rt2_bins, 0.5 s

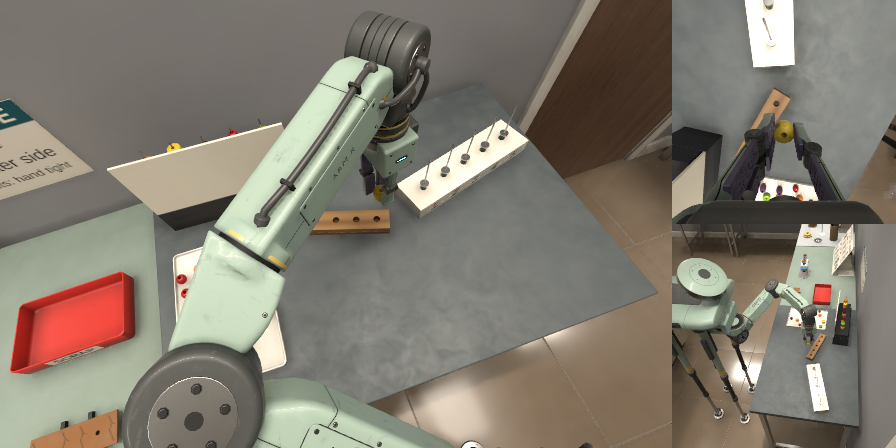R 671 -11 1016, 0 0 -100, -98 -18 0, 23. Base. Camera 382 125 1486, 48 -8 -88, -34 -94 -10

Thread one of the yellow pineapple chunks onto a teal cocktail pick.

0 157 47 149 128 127 139 212 128 128 128
